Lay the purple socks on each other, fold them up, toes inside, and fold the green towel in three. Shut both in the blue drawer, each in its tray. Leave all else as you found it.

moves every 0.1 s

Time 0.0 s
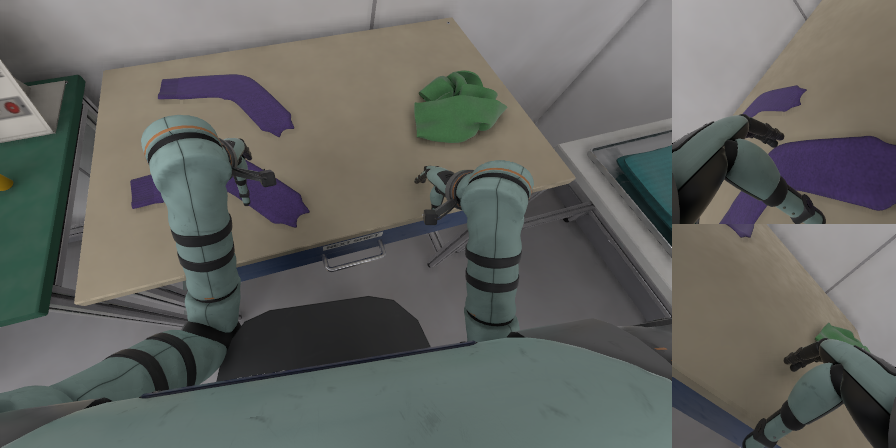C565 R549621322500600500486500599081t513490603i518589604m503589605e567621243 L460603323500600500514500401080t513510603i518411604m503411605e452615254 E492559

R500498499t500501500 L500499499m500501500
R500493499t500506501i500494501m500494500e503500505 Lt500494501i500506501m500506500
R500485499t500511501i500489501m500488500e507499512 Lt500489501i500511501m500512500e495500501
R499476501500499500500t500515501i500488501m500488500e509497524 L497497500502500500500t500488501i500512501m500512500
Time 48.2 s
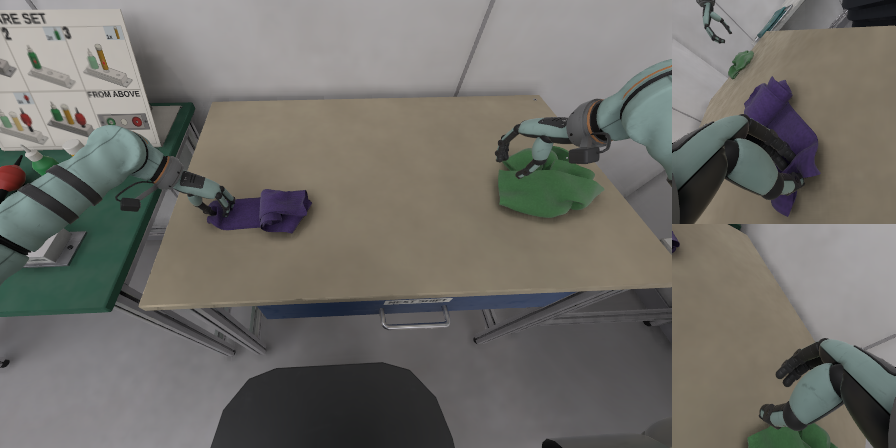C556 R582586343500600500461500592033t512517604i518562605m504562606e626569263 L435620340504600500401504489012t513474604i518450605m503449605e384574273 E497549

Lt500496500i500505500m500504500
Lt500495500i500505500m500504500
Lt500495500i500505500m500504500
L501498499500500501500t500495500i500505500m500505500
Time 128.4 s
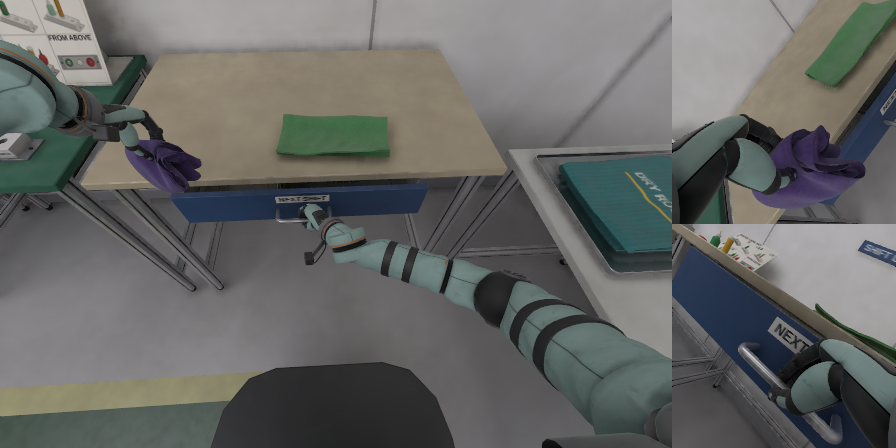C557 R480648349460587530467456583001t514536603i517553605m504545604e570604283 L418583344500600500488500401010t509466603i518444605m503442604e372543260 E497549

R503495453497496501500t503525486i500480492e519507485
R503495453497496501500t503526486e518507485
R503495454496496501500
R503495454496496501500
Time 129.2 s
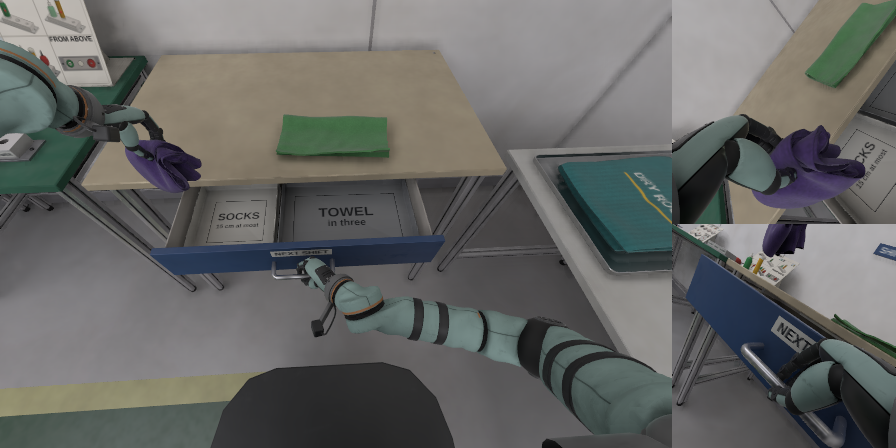C556 R482648310457589517459464584000t515536603i517553605m503543603e584612266 L417583345500600500488500401010t509466603i518444605m503442604e372544260 E497549

R502495457497496501500
R502495466498497501500t501526486i500479491m501496498e507503489
R501495476498497500500e505500496
R500495487e502499500
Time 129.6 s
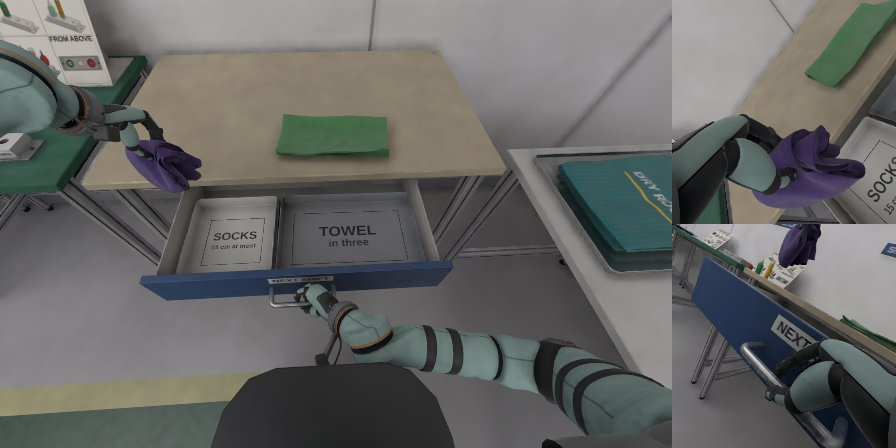C556 R483648296456589512456467584000t517534604i524552605m503540602e587614260 L417583345500600500488500401010t509466603i518444605m503442604e372544261 E497549

Rt497528484i493482491m501498498
R498494498
hold
hold
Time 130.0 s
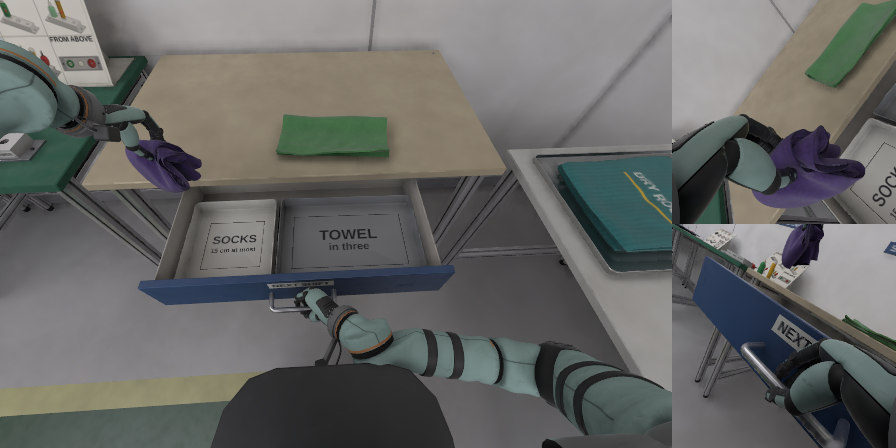C556 R483648294456589511456468584000t515533604i520551604m504539601e587614259 L417583345500600500488500401010t509466603i518444605m503442604e372544261 E497549

R500494501500499501500
Rt499516493i498490496m500499499
Rt500502500i500499500m500499500
R500494500t500499500i500501500m500501500
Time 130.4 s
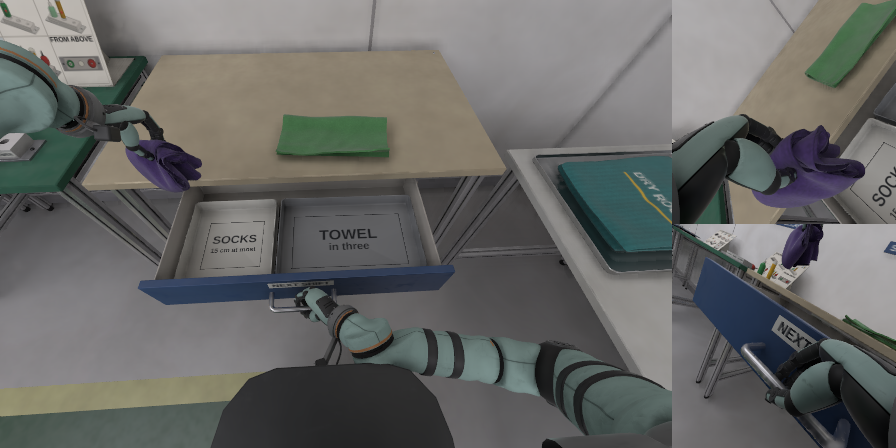C556 R483648295456589511456468584001t515532604i519551604m505540602e587614259 L417583345500600500488500401010t509466603i518444605m503442604e372544261 E497549

Rt500499500i501502500m500502500
Rt500500499i501502500m500502499
Rt500500499i501502500m500502499
Rt499493499i500509500m500511501
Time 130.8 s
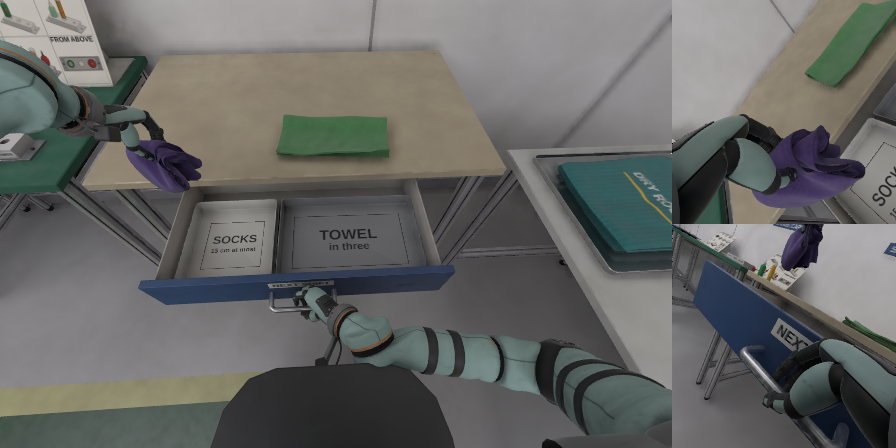C556 R483647295455589511455468583009t515528605i521554605m505544602e587614260 L418583345500600500488500401010t509466603i518444605m503442604e372544261 E497549

Rt498486499i499513501m500519502
Rt498485499i498511501m499520502
Rt499492500i498504500m499518501
Ri498499500m498512501
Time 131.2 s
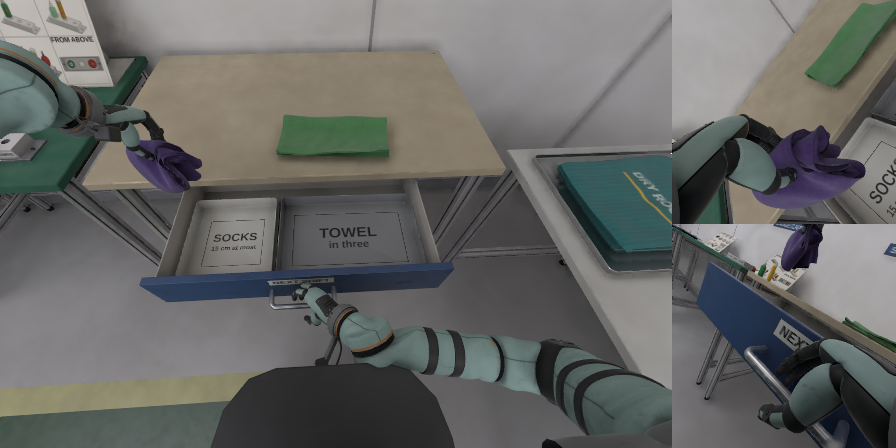C556 R483647295455589511455467583037t513515604i519566606m504562604e587614260 L417583345500600500488500401010t509466603i518444605m503442604e372544262 E497549

Rt500501501i499497500m498508501
hold
hold
R503495500m499501500
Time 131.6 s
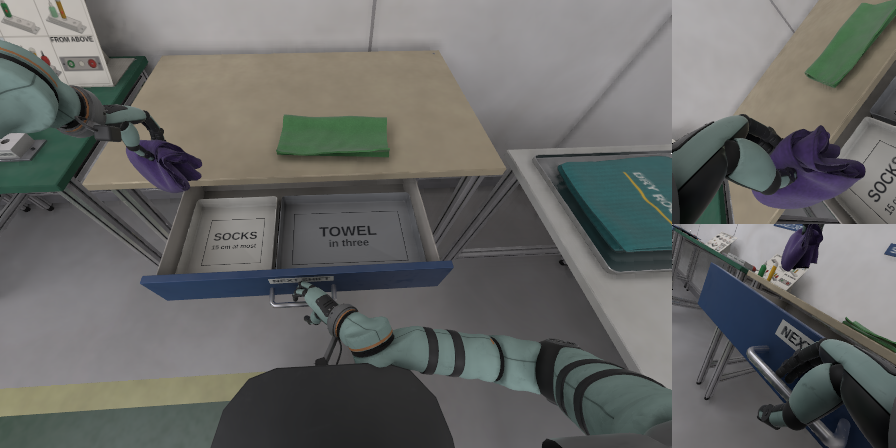C556 R483647295455589511455467583038t513515605i518564606m503568605e587614260 L418583345500600500488500401010t509466603i518444605m503442604e372544262 E497549

R505488499i500499500m499500500
R508480497m499499500
R511472496500500499500m500497500
R512465500498500497500m501495500e507491512
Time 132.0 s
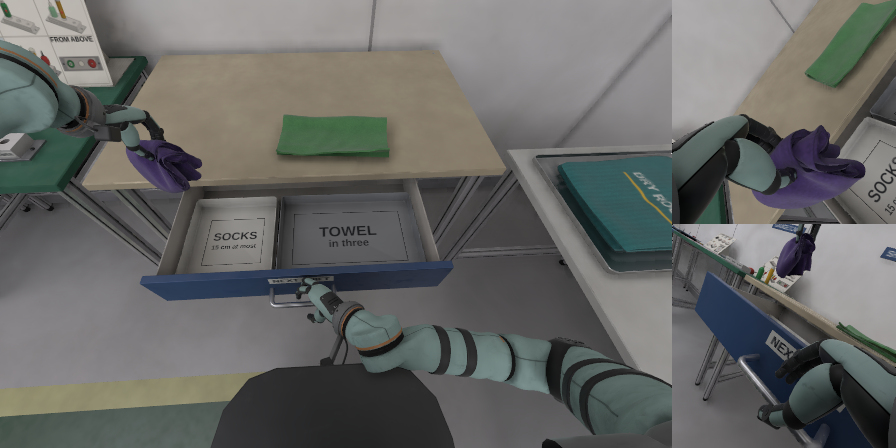C556 R486639294456589511455468583037t513515605i518563606m502567605e590612261 L417583345500600500488500401010t509466603i518444605m503442604e372544261 E497549

R513460506497501494500e501489522
R512457512495502491500e494488529
R512454517494502488500e486487535
R514455520494501487500
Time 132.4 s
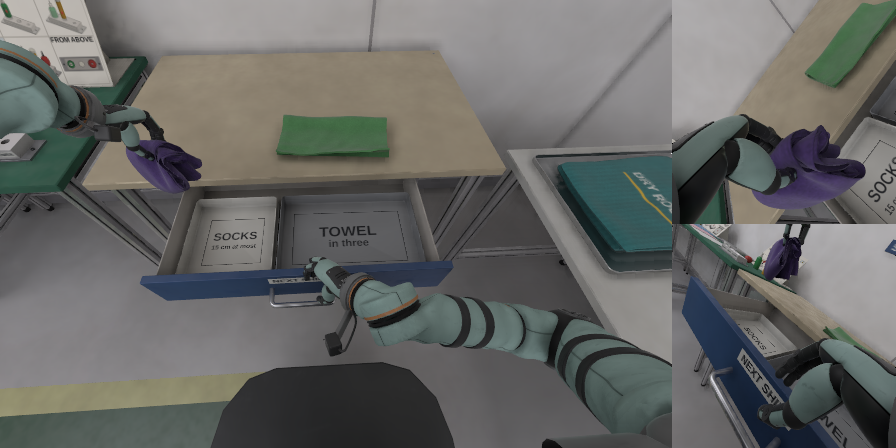C556 R492621299468594505454479586035t513516605i518563606m503563605e588607272 L417583345500600500488500401010t509466603i518444605m503442604e372544261 E497549

R519460522495502488500
R525468524497503490500
R532477526498503493500
R538485527500504495500
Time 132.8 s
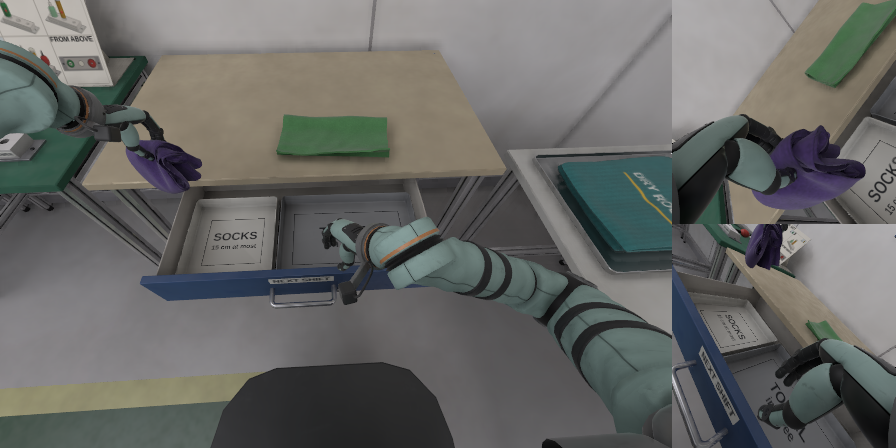C556 R503608309481598501454491588035t513516605i518563606m503563605e590598283 L418583345500600500488500401010t509466603i518444605m503442604e372544261 E497549

R541488528501504496500
R542490528501504496500
R542490528502504496500
R542490528502504496500
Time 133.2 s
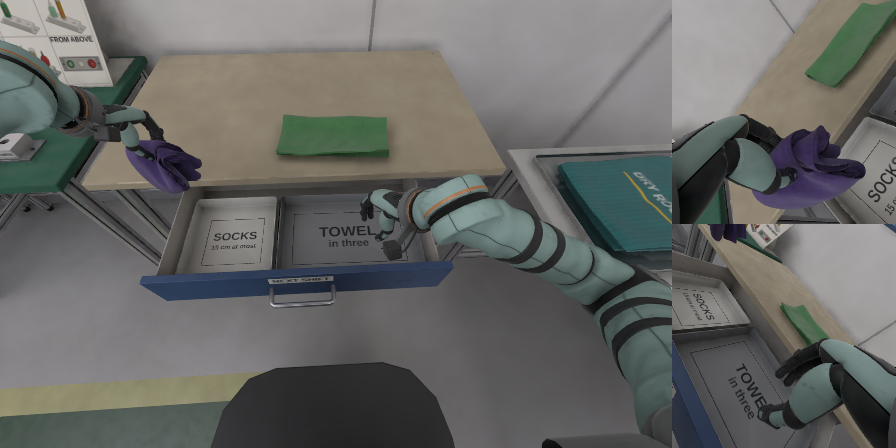C556 R521604322487599503459492591035t513516605i518563606m503563605e603589281 L417583345500600500488500401010t509466603i518444605m503442604e372544261 E497549

R541490528502504497500
R541490528502504497500
R542490528502504496500
R541490527502504496500
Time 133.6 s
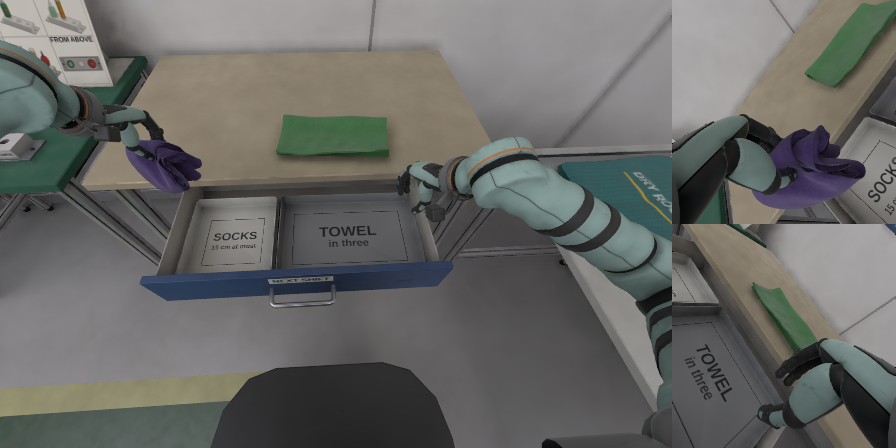C556 R539600335492600506464492593035t513516605i518563606m503563605e614580277 L417583345500600500488500401010t509466603i518444605m503442604e372544261 E497549

R539491526501504497500
R534492523501504497500e508492495
R526493517
R516495510501501499500
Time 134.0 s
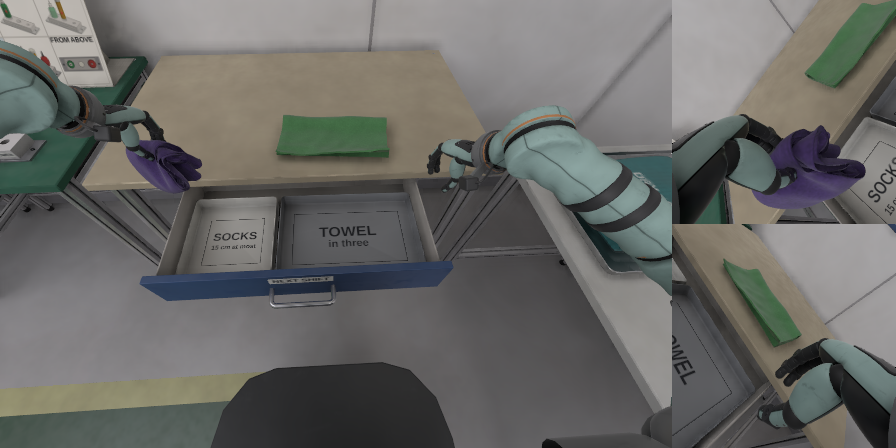C556 R554597345496600507468492594035t513516605i518563606m503563605e618575274 L417583345500600500488500401010t509466603i518444605m503442604e372544261 E497549

R506497503501501499500
hold
R500499499
hold
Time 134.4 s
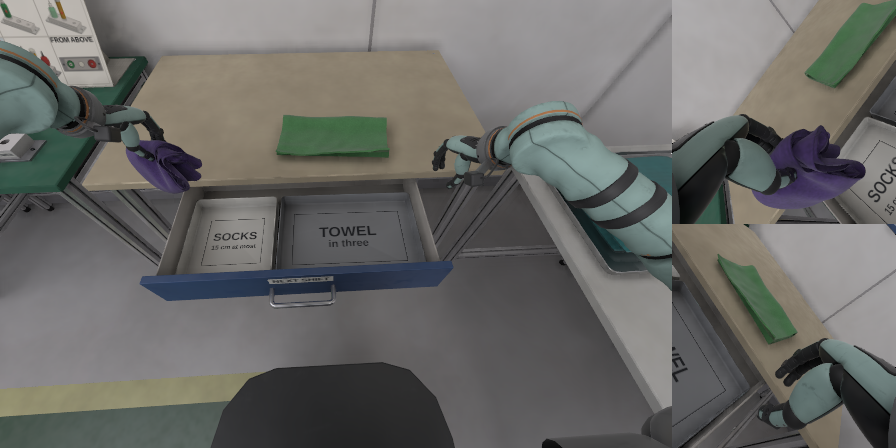C556 R555596347497600508469491595035t513516605i518563606m503563605e618575274 L417583345500600500488500401010t509466603i518444605m503442604e372544261 E497549

hold
R499499501t499495500i500506500m500506500 L501501499501498500500
R497499504t499494500 L503506500503495500500
R495499509 L506513502506492501500
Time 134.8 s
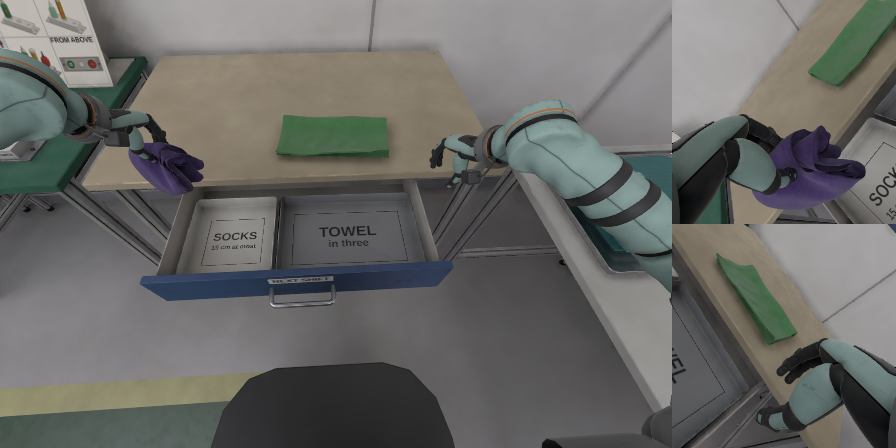C556 R554597348497600508469492595043t513512605i518567606m503568605e617575275 L418585346499600503493503400010t509466603i518444605m503442604e372545261 E497549

R493500514 L510520503508489502500
R492501517 L512523503510487502500
R491500518 L512525504511486501500
R491500518 L512525504511485501500
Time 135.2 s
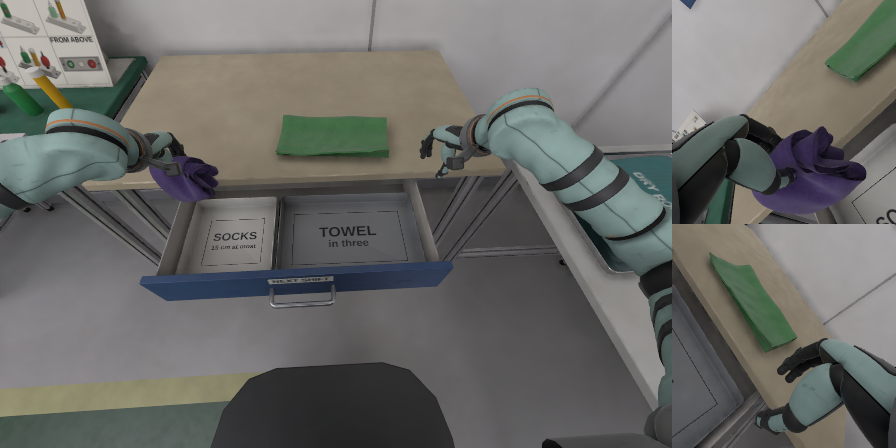C556 R551598356497600508469492595046t512510605i518568606m503569605e612577281 L423596348495598517513517402010t508465603i518444605m503442605e374553264 E497549

R491500517 L513525503512485502500
R490500518 L513526503512486502500
R490501519501501500500 L512526504511486502500
R490502521502504500500 L511527503509488502500
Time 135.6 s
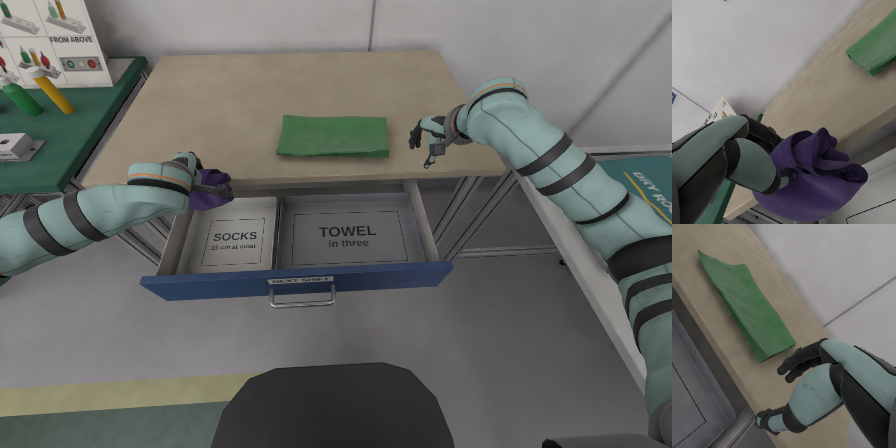C556 R546599365498600508470492595046t512510605i518568606m503569605e605577287 L428608351488594531532533411009t508465602i518444605m503442605e380569270 E497549

R488505524504508501500 L509528502506492501500
R485507527505512501500 L507529502503496501500e513521504
R484509529506515501500 L505529502e511515503
R484510529507516500500 L504530500e509514501
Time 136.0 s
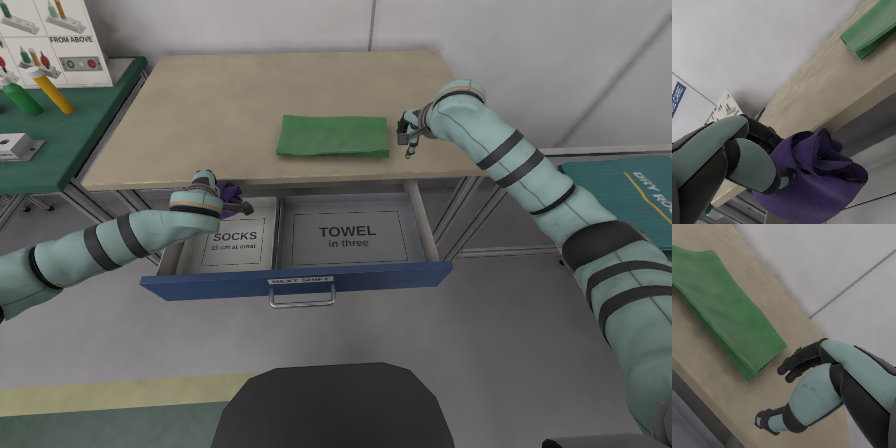C556 R540603378498599515488485598046t512510605i518569606m503569605e594580294 L431622352485593534536537415009t508465602i518444605m503442605e386579271 E497549

R486508526507515500500 L504531498e509514500
R490505519505511500500 L503531494499500499500e507514498
R494502510503506501500 L502531488497500498500e504512495
R497500503502503501500 L502530480493500496500e501509493
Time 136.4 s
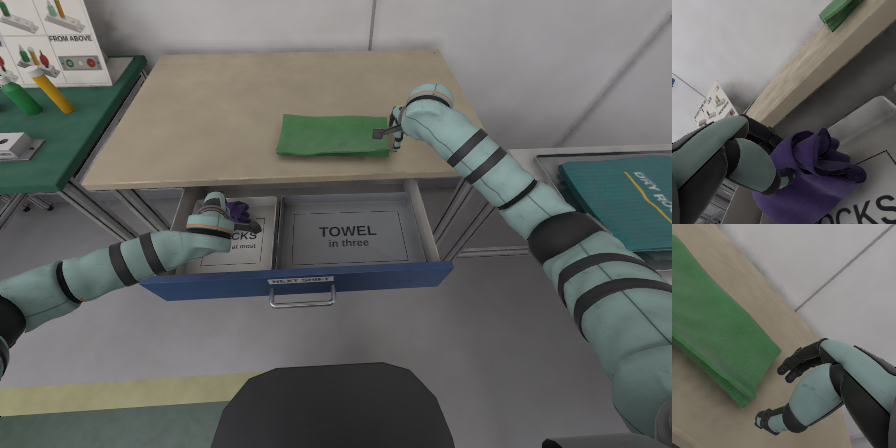C556 R536605385500598520502480598046t512510605i518569606m503569605e584582298 L432636348487594530537533413009t508465602i518444605m503442605e389584270 E497549

L502525474489500495500e497504492
L501521472486500495500
L501517473486500494500
L501512479489500495500
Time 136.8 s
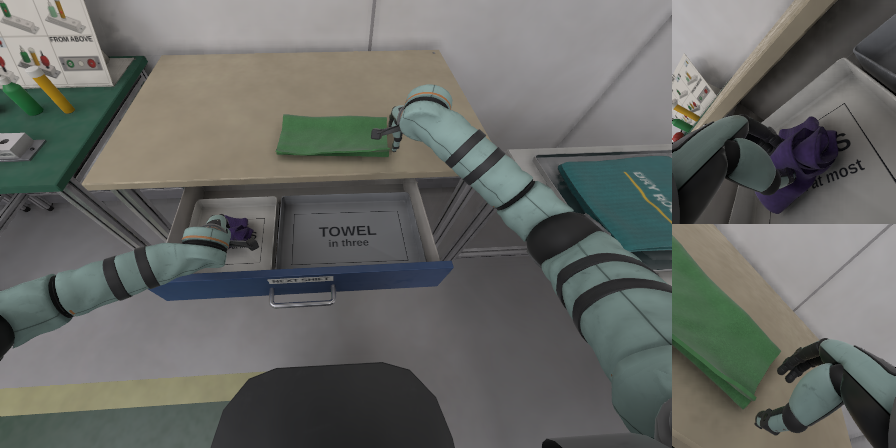C556 R536605386500598521503479598046t512510605i518569606m503569605e584582298 L433646337495599512539513409009t508466603i518444605m503442604e387586266 E497549

L501508486492500497500i499513496
L501504491
L500501496498499499500
Lt507480491
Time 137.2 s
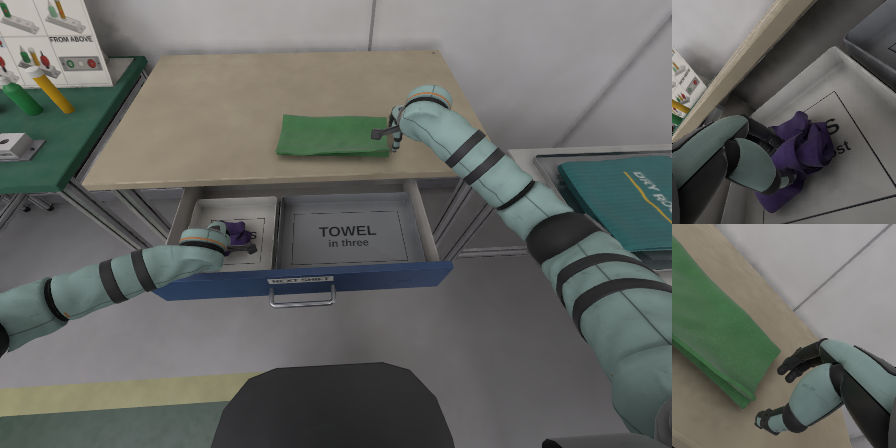C556 R536605386500598521503479598046t512510605i518569606m503569605e584582298 L433647334497600507540507408010t508466603i517445604m503442604e386586265 E497549

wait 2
L500500499
Lt507481492i500512497m500506499
Lt505495499i500501501m500497501
Lt504522504i500482503m500482502
Lt504537502i500473501m500478502
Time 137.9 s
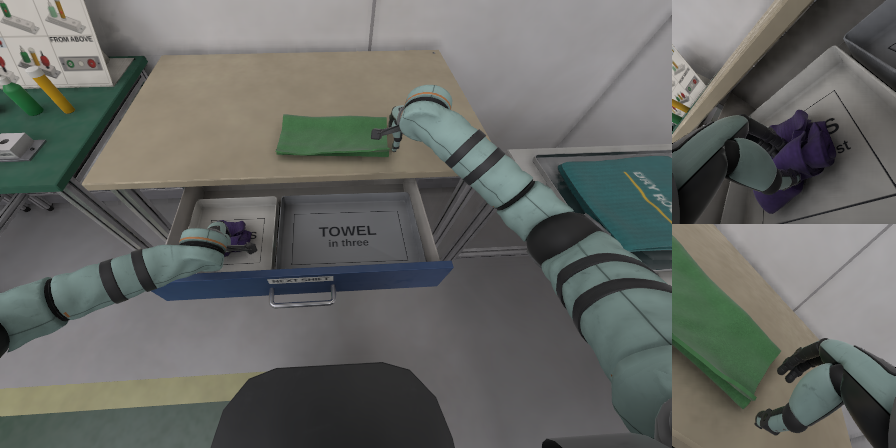C556 R536605386500598521503479598046t512510605i518569606m503569605e584582298 L433648334497600506540507408027t511475606i518436607m503433606e386586265 E497549

Lt503541499i500473499m500474500
Lt502529496i500477495m500479498
Lt501512497m500489498
Lt500502499i500498499m500499499
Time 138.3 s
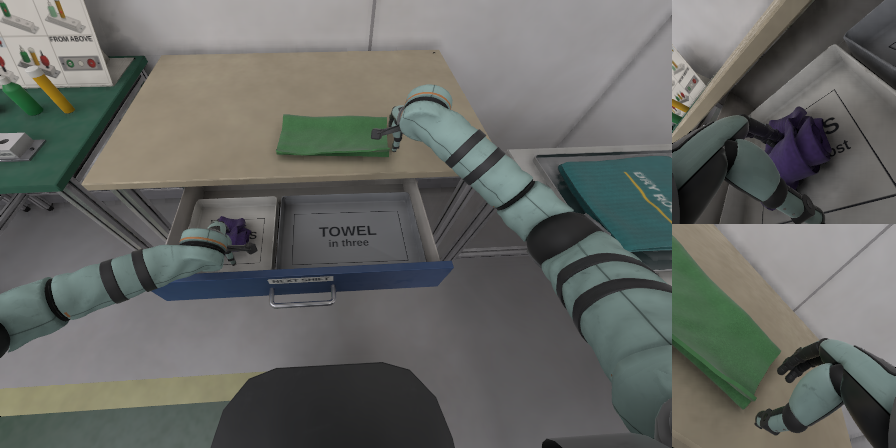C556 R536605386500598521503479598046t512510605i518569606m503569605e584582298 L433648334497600506540507409080t513509604i518412604m503411605e386586265 E497549

Li500502500
hold
L500497499m500502501
L500495499i500498499
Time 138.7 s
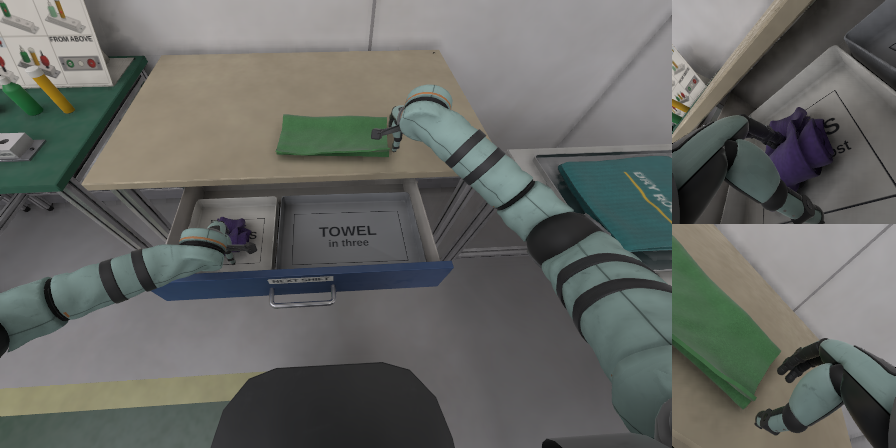C556 R536605386500598521503479598046t512510605i518569606m503569605e584582298 L433647334497600506540507409079t513507604i518417606m503414605e386586265 E497549

L500493499
L501492500
L501490500
L500486498501501501500
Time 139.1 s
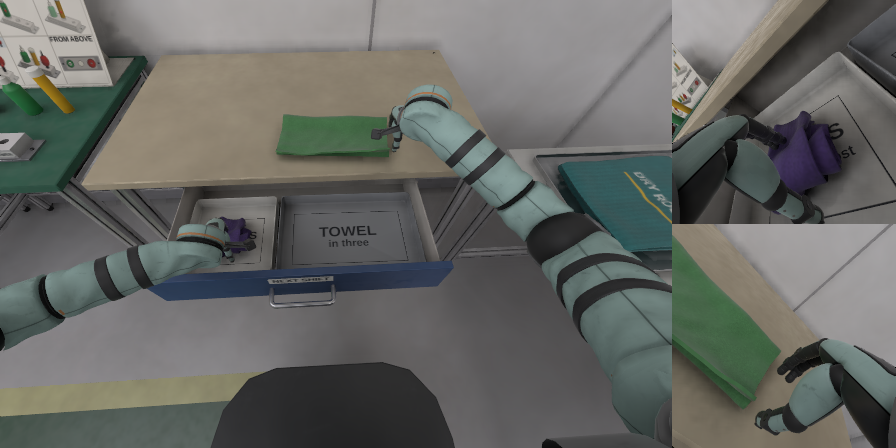C556 R536605386500598521503479598046t512510605i518569606m503569605e584582298 L433644334497600506540507408078t513507604i517418606m503415606e385585265 E497549

L500481497502502501500e495490502
L502473499501505500500
L503465501500509500500
L503460504500513500500
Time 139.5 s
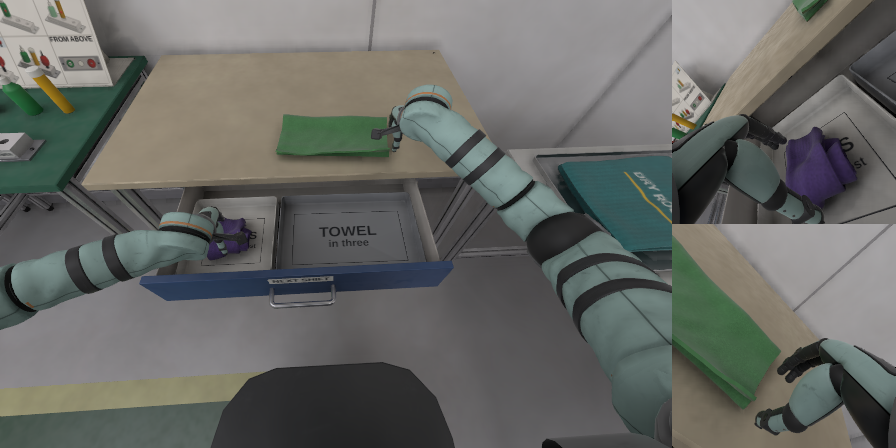C556 R536605386500598521503479598046t512510605i518569606m503569605e584582298 L434632334497600508530509405078t513507604i517418606m503415606e382578265 E497549

L504458508499516500500
L507460511498516500500
L511463515498514499500
L519469523500509499500e510486522
